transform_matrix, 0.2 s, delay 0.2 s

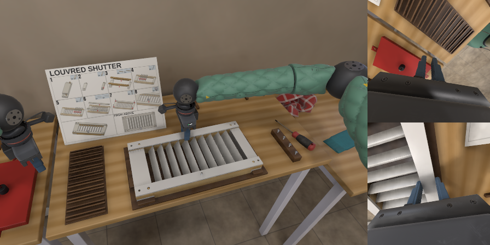R 742 1 55, 0 0 -100, 100 -1 0, 33. L 648 481 162, 0 0 -100, -92 -38 0, 14. Base. Camera 139 193 736, 68 -21 -70, -29 -96 1
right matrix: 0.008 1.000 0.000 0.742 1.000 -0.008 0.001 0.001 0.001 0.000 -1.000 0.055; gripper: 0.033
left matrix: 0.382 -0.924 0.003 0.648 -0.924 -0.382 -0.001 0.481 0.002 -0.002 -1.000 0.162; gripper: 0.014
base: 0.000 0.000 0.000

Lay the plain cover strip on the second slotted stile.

right matrix: 0.008 1.000 0.000 0.742 1.000 -0.008 0.000 0.001 0.000 0.000 -1.000 0.054; gripper: 0.047
